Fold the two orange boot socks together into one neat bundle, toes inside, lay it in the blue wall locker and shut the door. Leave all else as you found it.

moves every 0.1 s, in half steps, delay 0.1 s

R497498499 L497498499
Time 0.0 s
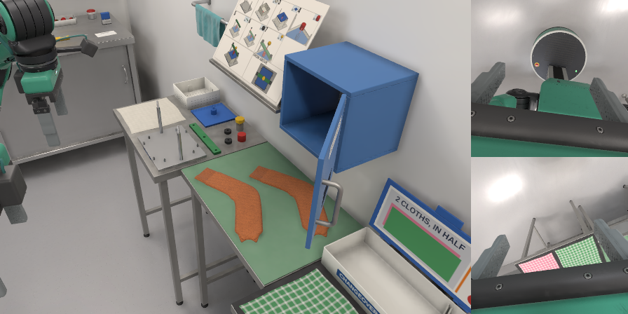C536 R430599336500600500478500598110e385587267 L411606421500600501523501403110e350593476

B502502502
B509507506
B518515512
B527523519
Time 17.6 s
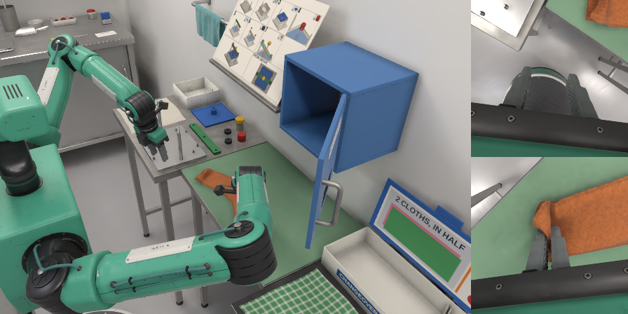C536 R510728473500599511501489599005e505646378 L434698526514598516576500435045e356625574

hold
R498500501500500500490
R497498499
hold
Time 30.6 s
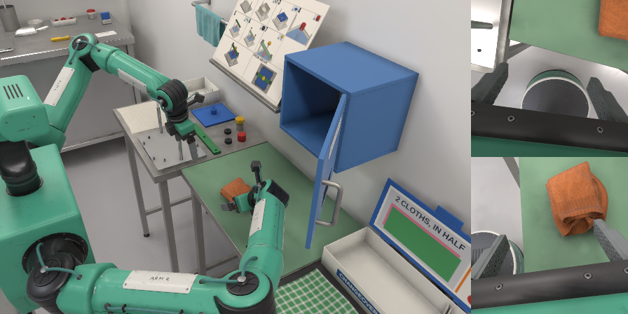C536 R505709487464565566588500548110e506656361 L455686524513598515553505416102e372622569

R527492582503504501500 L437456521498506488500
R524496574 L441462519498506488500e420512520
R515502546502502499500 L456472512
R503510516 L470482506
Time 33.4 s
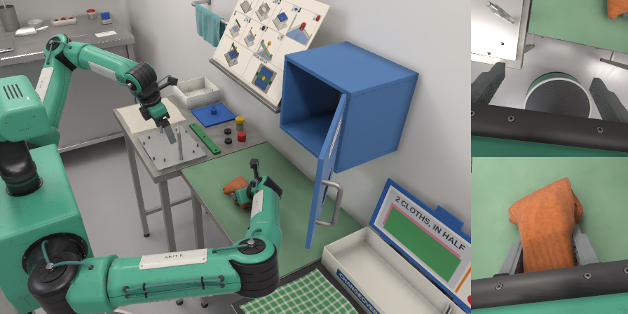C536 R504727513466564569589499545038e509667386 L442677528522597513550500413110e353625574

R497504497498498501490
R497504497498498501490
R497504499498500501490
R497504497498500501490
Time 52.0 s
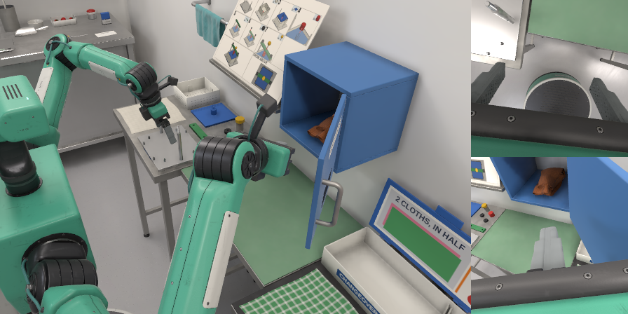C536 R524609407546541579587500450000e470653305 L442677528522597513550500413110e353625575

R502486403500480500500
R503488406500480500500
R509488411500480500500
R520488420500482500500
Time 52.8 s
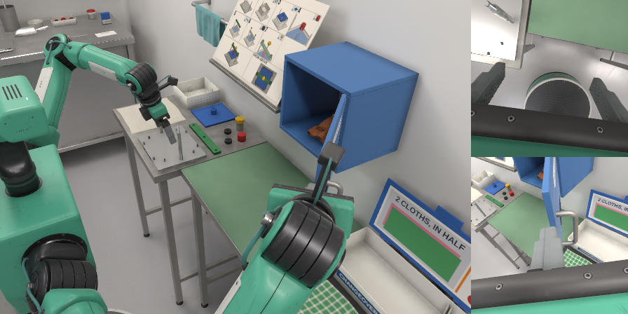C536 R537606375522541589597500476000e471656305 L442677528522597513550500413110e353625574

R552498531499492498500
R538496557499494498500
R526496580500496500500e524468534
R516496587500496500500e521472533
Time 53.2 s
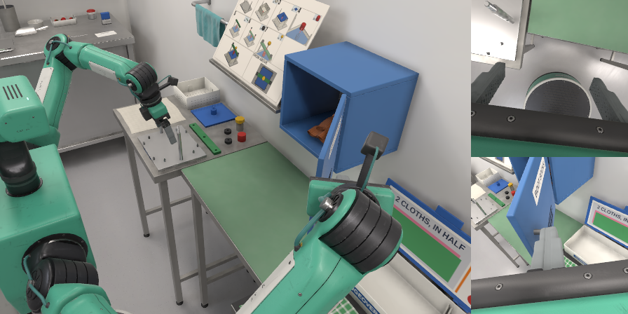C536 R547606386517541590598500482000e477649312 L442677528522597513550500413110e353625574

R491496562e509488514
R466498532500502500500
R452498514502506499500
R448496515502508499500
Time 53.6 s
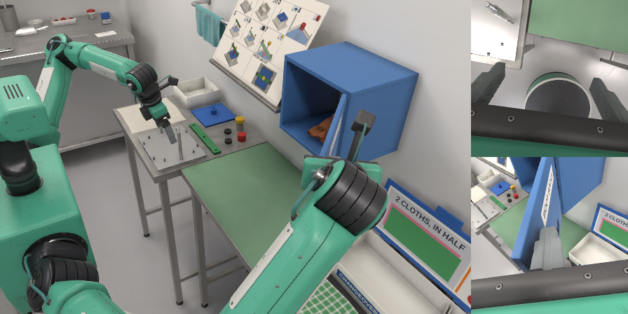C536 R543606396518541590598500481000e477649312 L442677528522597513550500413110e353624574

R439498526500510500500
R431498540498514501500
R423498553500516500500
R420498564500516500500
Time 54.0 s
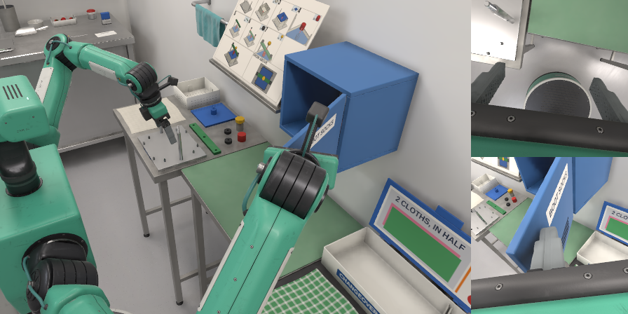C536 R529606404527541587596500471000e473652308 L442677528522597513550500413110e353624574

R423500574500516500500e494480502
R434498581500518500500e497466511
R443498588500518500500e506456523
R453500593500518500500e512446536
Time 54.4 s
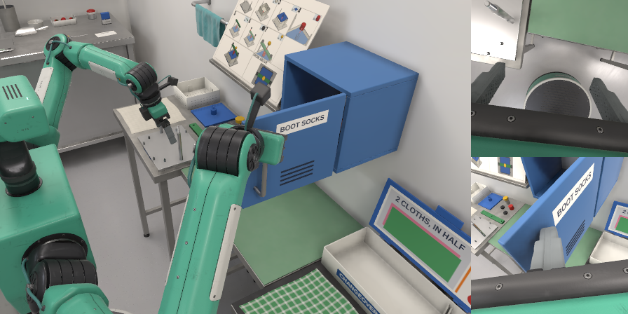C536 R516606419537540584591500460000e473648308 L442677528522597513550500413110e353625574

R464498596500518500500e512436544
R474498599500516500500e512428555
R487500601500516500500
R498498602500518500500
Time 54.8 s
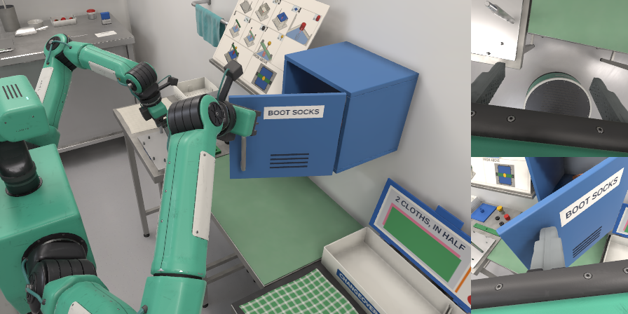C536 R509606443549541577585500447000e476630321 L442677528522597513550500413110e353624574

R510498600500518500500
R518498599499518498500
R528500592499518498500e507440586
R533498580502516499500e503450581
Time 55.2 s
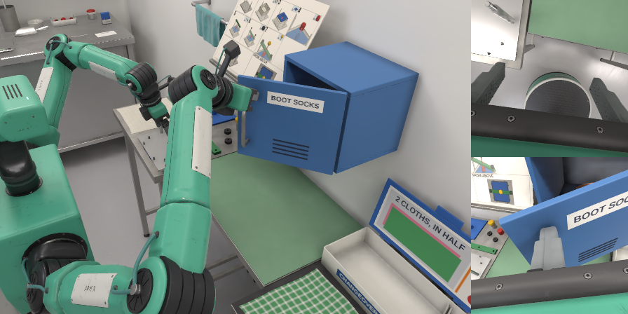C536 R514606465559541570577500436000e478616340 L442677528522597513550500413110e353624574

R539496567502514499500
R543496562502512499500
R545498553502512499500
R542498543499510498500
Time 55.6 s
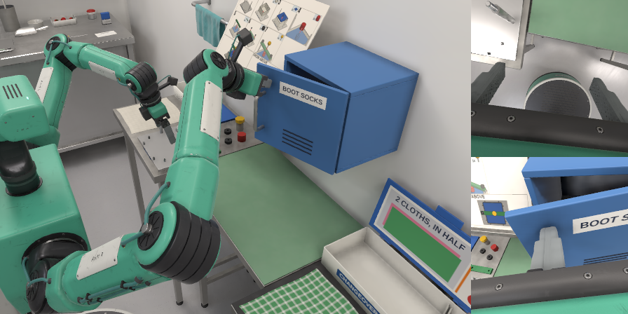C536 R523606480565541564570500428000e480610355 L442677528522597513550500413110e353624574

R536498532499508498500
R532498527502508499500e503490541
R530496520502508499500
R523496513
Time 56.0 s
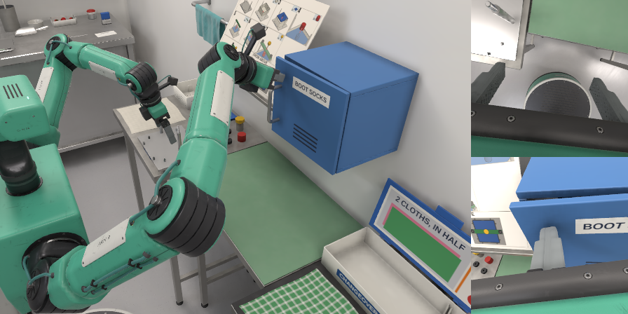C536 R531606486569541560565500424000e481608364 L442677528522597513550500413110e353624574

R516498510500504500500
R513498506
hold
hold
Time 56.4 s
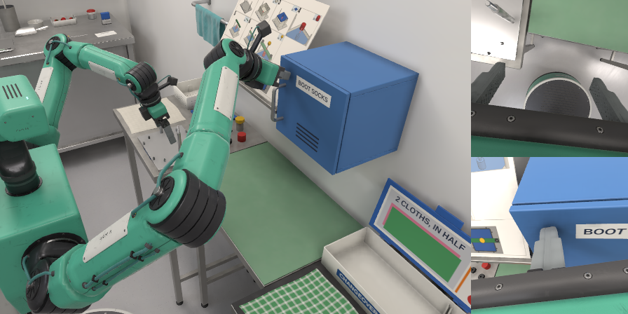C536 R533606488570541558564500423000e481608367 L441677528522597513550500413110e353624574

hold
R471498482501500497537
R437498462501500497540
R416496450500500500540e475490449
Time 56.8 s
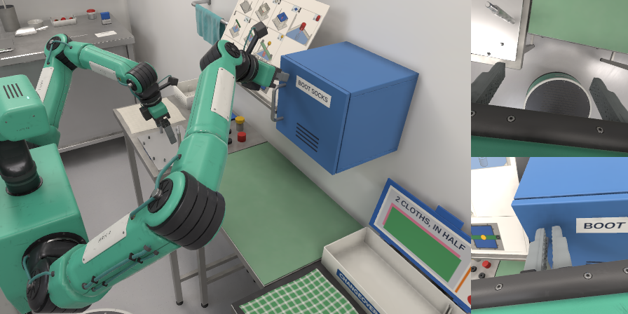C536 R528606485570540559564500423030e479607362 L442677529522597513550500413110e353624575

R413496447500500500540e471490451
R417498452500500500540e475492456
R427502457498500501540e479496461
R453502473498500501522
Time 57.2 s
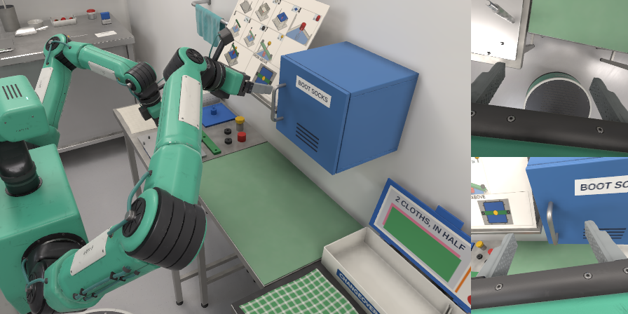C536 R510606474570540559564500423109e473605351 L441677528522597513550500413110e353625574

hold
R497498499
hold
hold
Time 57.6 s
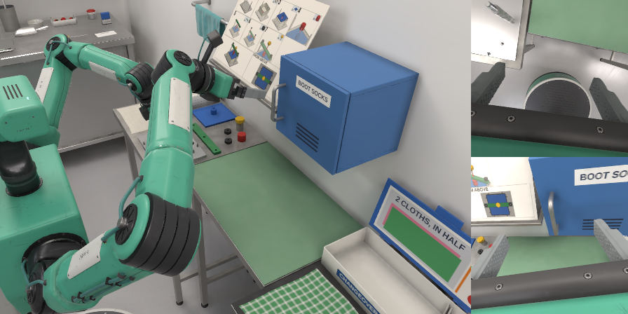C536 R508606473570541558564500423110e473605350 L442677528522597513550500413110e353625574

hold
hold
R497496497
hold
hold
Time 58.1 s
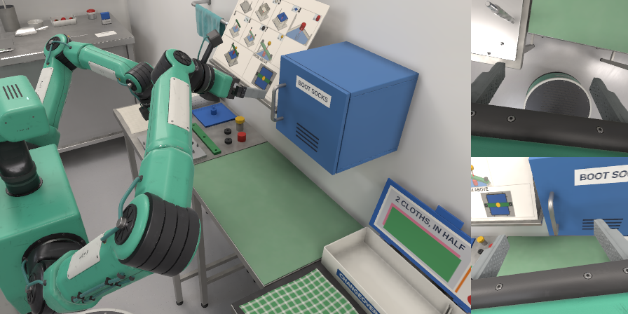C536 R508606473570541558564500423110e472605350 L442677528522597513550500413110e353625574

hold
hold
hold
hold
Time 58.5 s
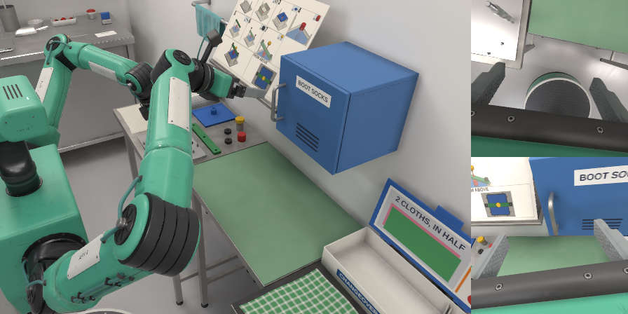C536 R507606473570541558564500423110e472605350 L442677528522597513550500413110e353625574

hold
hold
hold
hold
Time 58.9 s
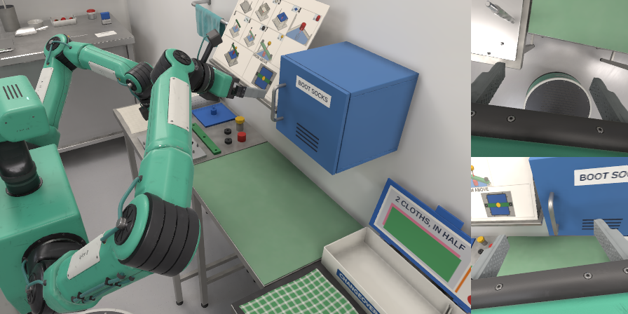C536 R507606473570541558564500423110e472605350 L442677528522597513550500413110e353625574

done
